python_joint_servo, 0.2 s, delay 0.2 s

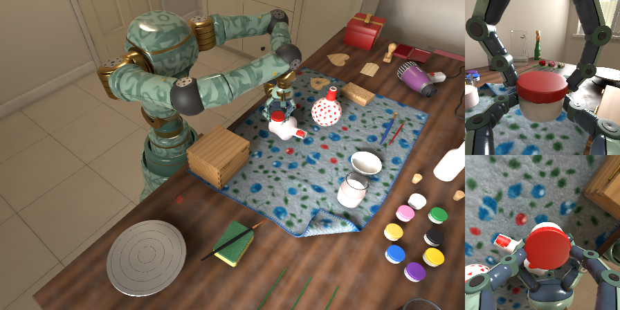R joints 111 4 -85 68 98 -99 -150, 458 58 916, 1 0 -100, -81 -58 -1, 35, tips 0 -19 96, 0 27 97. L joints 105 59 -119 121 -77 -24 -112, 453 55 895, 58 -81 0, -81 -58 -1, 28, tips 0 19 96, 0 -20 96. Torso joints 228. Camera 751 -527 1463, -41 52 -75, 79 62 0
right.servo_j([1.937, 0.062, -1.489, 1.195, 1.714, -1.721, -2.612])
right.gripper.move(0.035)
right.move_thumb(0.000, -0.019, 0.096)
right.move_index(0.000, 0.027, 0.097)
left.servo_j([1.840, 1.031, -2.076, 2.118, -1.340, -0.416, -1.960])
left.gripper.move(0.028)
left.move_thumb(0.000, 0.019, 0.096)
left.move_index(0.000, -0.020, 0.096)
torso.move(0.228)

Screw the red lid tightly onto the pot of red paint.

right.servo_j([1.937, 0.063, -1.489, 1.197, 1.714, -1.721, -2.612])
right.gripper.move(0.020)
right.move_thumb(0.000, -0.013, 0.095)
right.move_index(0.000, 0.018, 0.096)
left.gripper.move(0.013)
left.move_thumb(0.000, -0.010, 0.080)
left.move_index(0.000, 0.020, 0.069)
